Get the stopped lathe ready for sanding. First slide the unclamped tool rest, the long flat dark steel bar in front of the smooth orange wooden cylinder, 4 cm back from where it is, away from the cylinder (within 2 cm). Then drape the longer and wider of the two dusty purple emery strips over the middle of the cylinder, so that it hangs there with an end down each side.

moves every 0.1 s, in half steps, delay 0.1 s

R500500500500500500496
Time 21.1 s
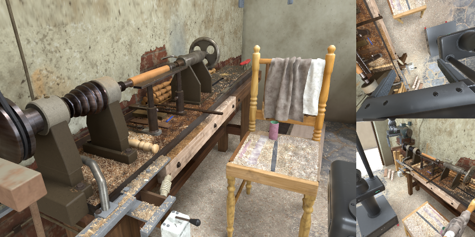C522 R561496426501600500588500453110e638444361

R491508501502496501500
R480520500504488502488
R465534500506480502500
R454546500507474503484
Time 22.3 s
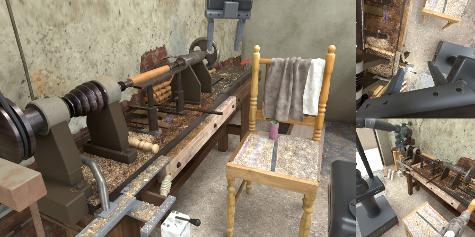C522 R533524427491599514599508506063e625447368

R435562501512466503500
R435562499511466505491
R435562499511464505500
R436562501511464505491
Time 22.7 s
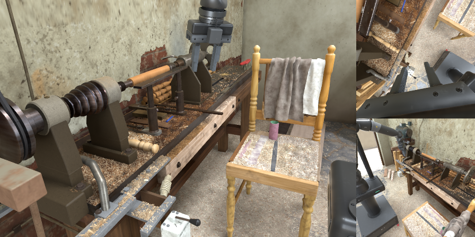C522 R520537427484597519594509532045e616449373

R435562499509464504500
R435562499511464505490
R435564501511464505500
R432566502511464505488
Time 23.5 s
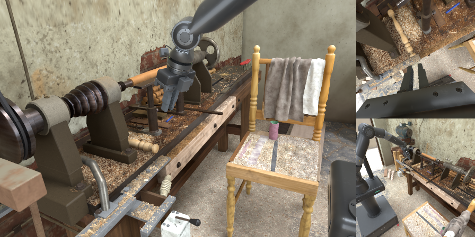C522 R492566428469593521566504575014e595462385

R451564512506480502500
R453564513506482502500
R454564516506484502500
R456562516506486502500
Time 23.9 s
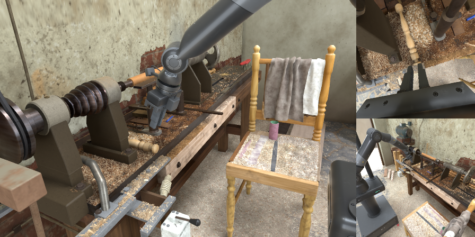C522 R481579431465591520554502584014e584471392

R465556516504490502500
R473546513502492501500
R483528510
R492512503
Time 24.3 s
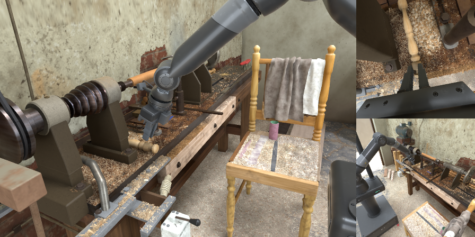C522 R474590434463591520548500588014e576481397

hold
hold
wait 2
R502500501
R501502503
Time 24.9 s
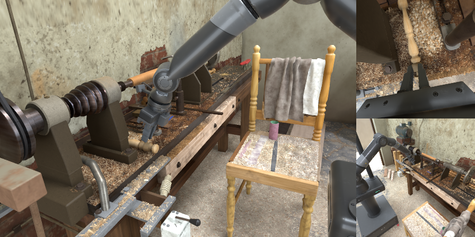C522 R474591434463591520548500588014e575482397

R501506503
R501508503
R502508501
R500506500
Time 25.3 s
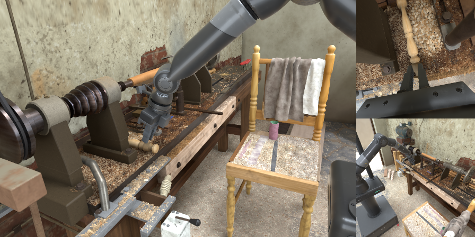C522 R474592435463591520548500588014e575482398

R500506500
R500506500
R500508500
R500508500
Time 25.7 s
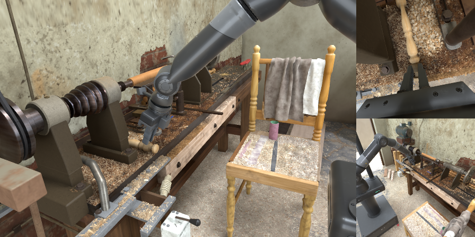C522 R474594435463591520548500588014e575483398

R500508500
R500502500500500500500
R500496500
hold
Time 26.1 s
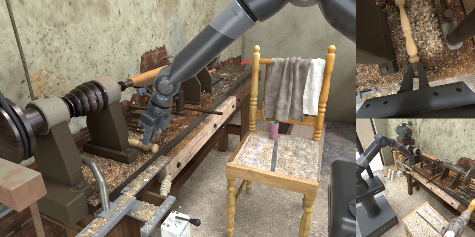C522 R474594435463591520548500588014e574483398

hold
hold
hold
hold
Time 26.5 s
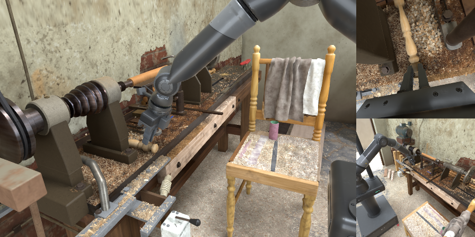C522 R474594435463591520548500588014e575483398

hold
hold
hold
hold
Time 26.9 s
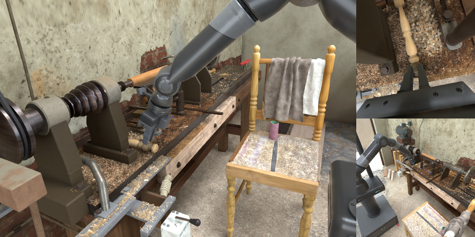C522 R474594435463591520548500588014e575483398

hold
hold
hold
hold
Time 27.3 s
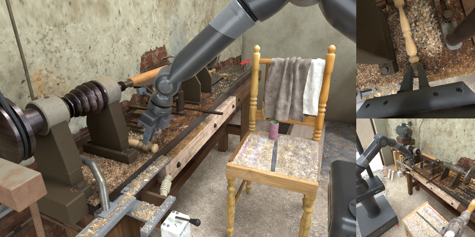C522 R474594435463591520548500588014e575483398

hold
hold
hold
hold
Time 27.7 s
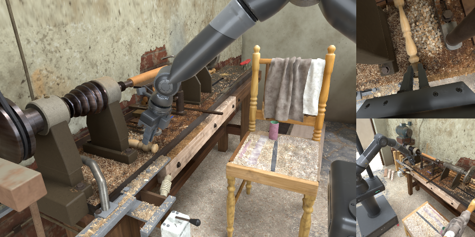C522 R474594435463591520548500588014e575483398

hold
hold
hold
hold
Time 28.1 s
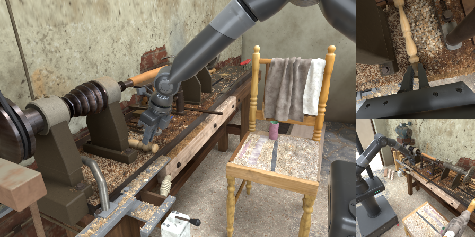C522 R474594435463591520548500588014e575483398

hold
hold
hold
hold
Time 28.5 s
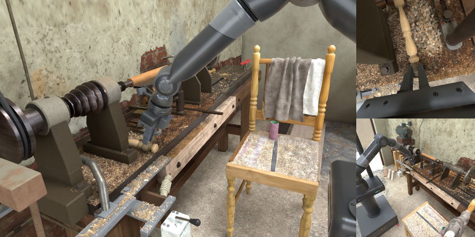C522 R474594435463591520548500588014e575483398

hold
hold
hold
hold
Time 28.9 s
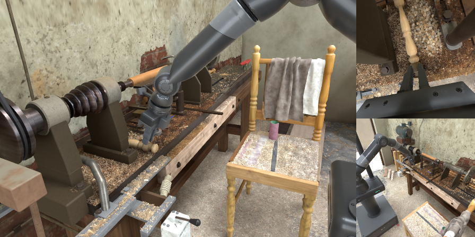C522 R474594435463591520548500588014e575483398

hold
hold
hold
hold
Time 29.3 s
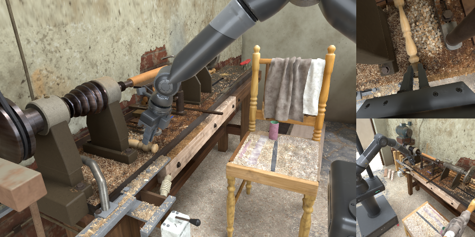C522 R474594435463591520548500588014e575483398

hold
hold
hold
hold
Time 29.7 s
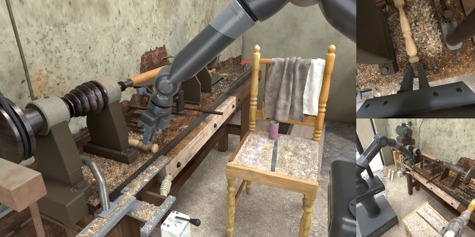C522 R474594435463591520548500588014e575483398

hold
hold
hold
hold
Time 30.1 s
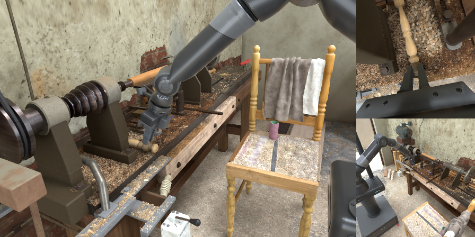C522 R474594435463591520548500588014e575483398

R510480498499500502500
R520460493498502506504
R528450495493508512500
R533456494488514519507
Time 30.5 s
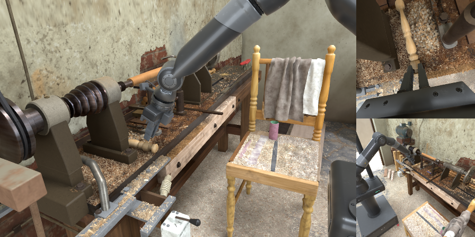C522 R476589434460590519549503587014e578480397

R537462500485516524500
R535466500486516529505
R535470504484516528500
R533470503484516528504
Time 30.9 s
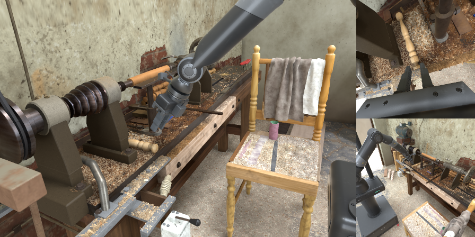C522 R484581433447583516556521580024e589471399

R534472508484518528500
R532472507484518528503
R530472511484516528500
R529474514484516528503
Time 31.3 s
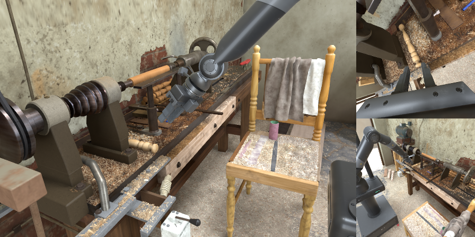C522 R491575435433572515560541569031e602467404

R526476520484516528500
R522474525484516528500
R520474530484516528500
R517476531484518528500
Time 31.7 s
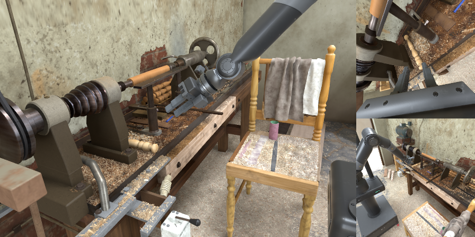C522 R496569439421559516557560556034e614467414

R515478537484518528500
R513478540484516528504
R512478549483516530500
R509478550483516530505
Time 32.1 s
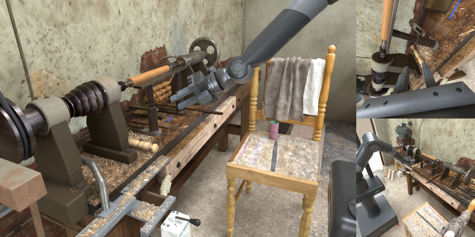C522 R499565447413545521549576542034e625473425

R508480553484518528500
R508478553486518529504
R508478553486516529500
R507480555484516528500
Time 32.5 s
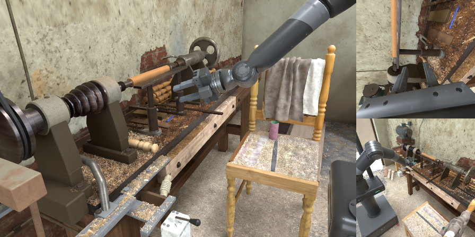C522 R501560458408529528536589527040e634482435

R505480556484518528500
R505480556484518528503
R499482560486518529500e514552534
R492482566486516529500e504554532
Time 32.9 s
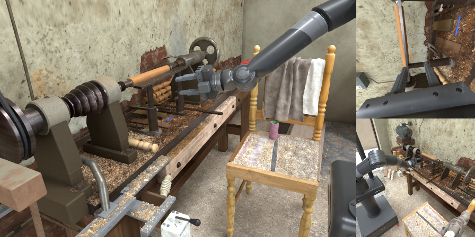C522 R502556470408514537520597513043e640492444

R477482564487514525500e491556531
R467484564487514521500
R454488557491510516500
R449492550495506511500
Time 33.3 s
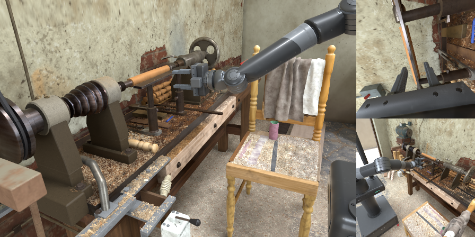C522 R497553483411502546504600502043e639504450

R452496536498504506500
R460498522
R478498510
R492500503
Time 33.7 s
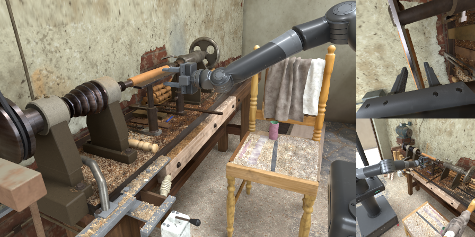C522 R488552490412500548500600500043e631510452

hold
hold
hold
hold
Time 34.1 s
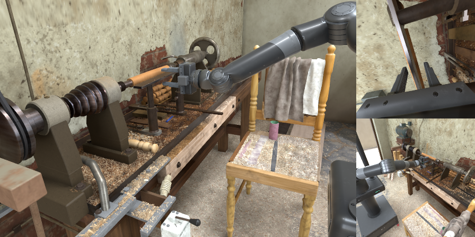C522 R487552491412500548500600501043e630511452

hold
hold
hold
R500498500500500500460
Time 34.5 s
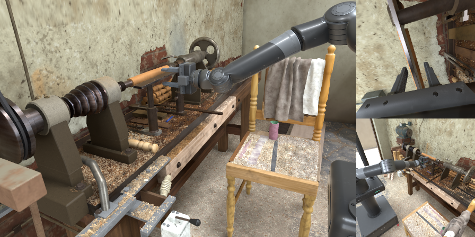C522 R487552491412500548500600501043e630511452

R500500500500500500460
R500500500500500500460
hold
hold
